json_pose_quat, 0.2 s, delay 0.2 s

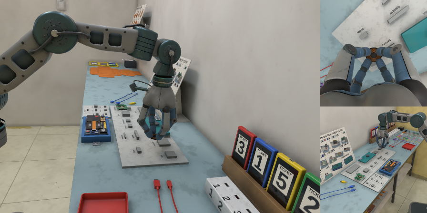R 595 -311 77, 0 1 -100, 98 -21 -1, 25, tips 0 -22 158, 22 0 158, 0 22 158, -21 0 157. Camera 178 -834 389, 60 74 -31, 80 -60 11
{"arm": {"position": [0.595, -0.311, 0.077], "rotation": [0.005, -0.777, -0.630, -0.001], "gripper": 0.025, "thumb": [0.000, -0.022, 0.158], "index": [0.022, 0.000, 0.158], "middle": [0.000, 0.022, 0.158], "ring": [-0.021, 0.000, 0.157]}}

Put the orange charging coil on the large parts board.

{"arm": {"position": [0.624, -0.363, 0.052], "rotation": [0.001, -0.822, -0.570, -0.002], "gripper": 0.010, "thumb": [0.000, -0.018, 0.156], "index": [0.015, 0.000, 0.155], "middle": [0.000, 0.017, 0.156], "ring": [-0.017, 0.000, 0.156]}}
